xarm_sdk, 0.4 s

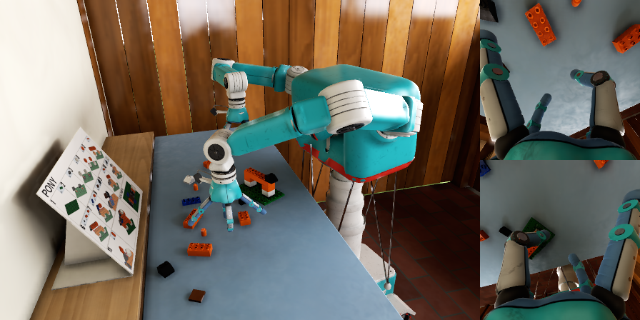R 369 -175 160, 1 0 -100, -98 -21 -1, 45, tips 0 -29 123, 96 0 109, 0 29 123, -96 0 109. L 566 231 114, -1 0 -100, -20 -98 0, 46, tips 0 30 123, 96 0 109, 0 -29 123, -96 0 109. Base. Camera 796 959 651, -32 -84 -43, -92 38 -5
right.set_servo_cartesian([368.7, -175.3, 159.9, -179.4, -0.1, -77.6])
right.set_gripper_position(303)
right.move_thumb(0.0, -29.0, 123.1)
right.move_index(96.2, 0.0, 108.6)
right.move_middle(0.0, 29.3, 123.2)
right.move_ring(-96.3, 0.0, 108.5)
left.set_servo_cartesian([565.7, 231.4, 113.9, 179.9, 0.3, -11.7])
left.set_gripper_position(310)
left.move_thumb(0.0, 30.0, 123.5)
left.move_index(95.9, 0.0, 108.6)
left.move_middle(0.0, -29.4, 122.7)
left.move_ring(-95.9, 0.0, 108.9)
base.move(0.0, 0.0, 0.0)

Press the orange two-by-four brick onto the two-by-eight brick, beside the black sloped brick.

right.set_servo_cartesian([385.9, -281.6, 184.5, -179.7, -0.4, -81.3])
right.move_thumb(0.0, -28.9, 122.9)
right.move_index(96.1, 0.0, 108.8)
right.move_middle(0.0, 28.7, 122.8)
right.move_ring(-95.8, 0.0, 108.8)
left.set_servo_cartesian([628.7, 191.9, 77.0, 179.8, -0.2, -26.0])
left.set_gripper_position(311)
left.move_index(95.2, 0.0, 109.3)
left.move_middle(0.0, -28.9, 122.7)
left.move_ring(-95.9, 0.0, 109.1)
